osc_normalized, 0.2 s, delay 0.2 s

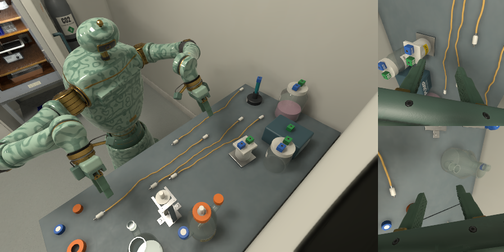R 540 -433 221, 47 -23 -85, 87 -4 49, 52. L 652 28 222, 43 1 -90, -77 53 -36, 52. Base. Camera 921 -489 772, -39 55 -74, 85 52 -6

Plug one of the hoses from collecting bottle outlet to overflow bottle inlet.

[0.000, -0.004, -0.001, -0.002, 0.002, -0.008, 0.06, 0.000, 0.000, 0.000, 0.000, 0.000, 0.000, 0.05, 0.000, 0.000, 0.000]
